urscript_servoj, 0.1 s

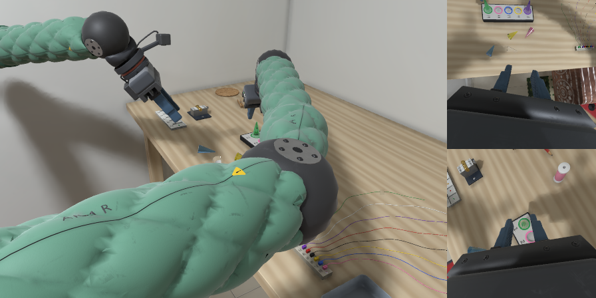R joints 81 -3 -82 51 86 -55 165, 994 314 87, 25 53 -81, 91 -42 1, 36. L joints 74 65 -69 129 -114 72 42, 700 259 185, 53 -22 -82, -38 -92 0, 41. Torso joints 587. Camera 390 -386 482, 49 72 -49, 82 -57 0
servoj([1.4183, -0.0480, -1.4315, 0.8902, 1.5024, -0.9632, 2.8794]) # right
rq_move(172) # right
servoj([1.2933, 1.1421, -1.2049, 2.2600, -1.9960, 1.2635, 0.7304]) # left
rq_move(161) # left
set_torso([0.587])

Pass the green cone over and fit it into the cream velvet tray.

servoj([1.4640, -0.0565, -1.4240, 0.8771, 1.5338, -0.9965, 2.8799]) # right
